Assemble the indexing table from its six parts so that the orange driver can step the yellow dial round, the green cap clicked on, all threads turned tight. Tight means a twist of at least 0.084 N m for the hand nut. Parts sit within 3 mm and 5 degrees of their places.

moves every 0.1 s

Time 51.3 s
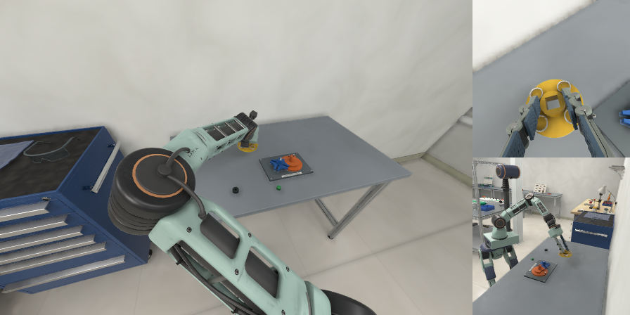C541 R519611411512571570598500483040e476540284 E515542

R550493475500515500500
R549493475500515499500
R548494476500514499500
R547494477500513500500
R540495480500511500500
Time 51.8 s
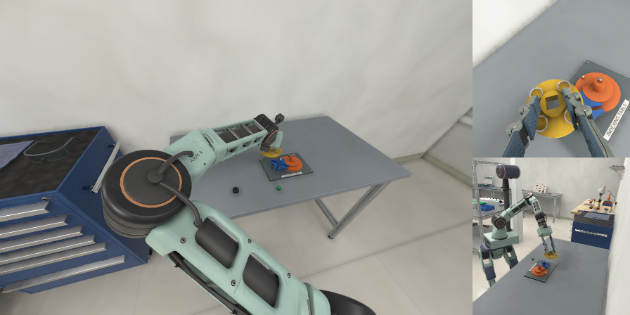C541 R545607398529571564591501458040e476539282 E515542

R531497484499509499500
R520503490499506499500
R510508495500503500500
R504507498
R501502500500501500500
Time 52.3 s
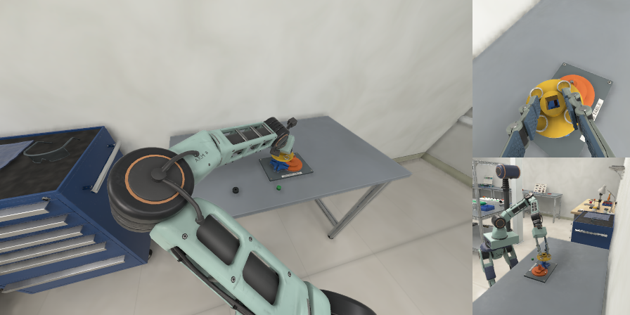C541 R555608393535571561586500450040e476539284 E515542

hold
hold
R499506500
R498512501
R499516501
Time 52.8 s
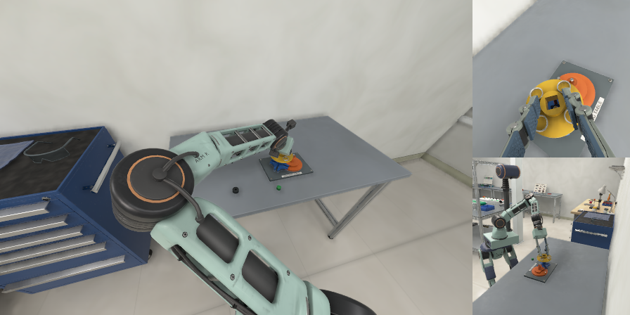C541 R555611393536571561586500449040e475541285 E515542

R500516500
R500514499500499500500
R499511500
R500510500
R500510500
